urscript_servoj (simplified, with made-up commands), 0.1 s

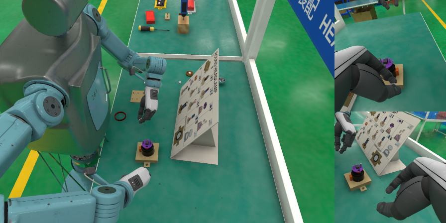R joints 36 110 -53 129 143 -36 -37, 301 -308 183, -27 39 -88, 83 56 0, 12, tips 16 28 124, 15 66 125, 6 43 74. L joints 30 21 -41 124 64 -86 9, 288 -6 112, -44 -19 -88, -41 91 1, 0, tips 15 -39 124, 16 -59 126, 7 -45 64. Torso joints 303. Base. Camera 414 -670 904, -2 67 -75, 100 4 1
right: servoj([0.6214, 1.9215, -0.9307, 2.2454, 2.4985, -0.6312, -0.6457])
right: rq_move(223)
right: set_thumb([0.016, 0.028, 0.124])
right: set_index([0.015, 0.066, 0.125])
right: set_middle([0.006, 0.043, 0.074])
left: servoj([0.5196, 0.3646, -0.7138, 2.1688, 1.1229, -1.5058, 0.1641])
left: rq_move(255)
left: set_thumb([0.015, -0.039, 0.124])
left: set_index([0.016, -0.059, 0.126])
left: set_middle([0.007, -0.045, 0.064])
set_torso([0.303])
set_base([0.000, 0.000, 0.0000])

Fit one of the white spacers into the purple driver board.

right: servoj([0.6208, 1.9196, -0.9319, 2.2446, 2.4982, -0.6299, -0.6465])
right: rq_move(224)
right: set_middle([0.007, 0.044, 0.074])
left: servoj([0.6504, 0.2179, -0.8142, 2.0070, 1.1232, -1.5030, 0.1398])
left: rq_move(254)
left: set_thumb([0.016, -0.046, 0.122])
left: set_index([0.017, -0.052, 0.123])
